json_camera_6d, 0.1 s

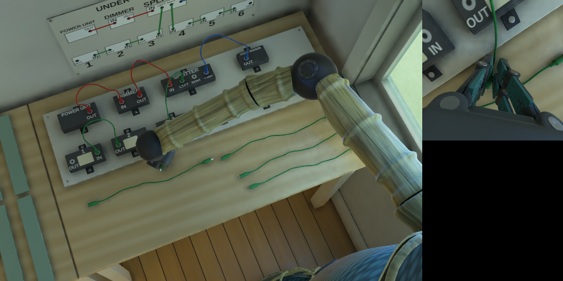R -146 55 1630, 9 18 98, 89 43 -16, 11. Camera 1571, 0 -35 -94
{"arm": {"position": [-0.146, 0.055, 1.630], "rotation": [0.453, -0.884, 0.116, 0.887, 0.434, -0.159], "gripper": 0.011}}

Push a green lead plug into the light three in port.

{"arm": {"position": [-0.143, 0.053, 1.622], "rotation": [0.456, -0.879, 0.142, 0.887, 0.435, -0.157], "gripper": 0.000}}
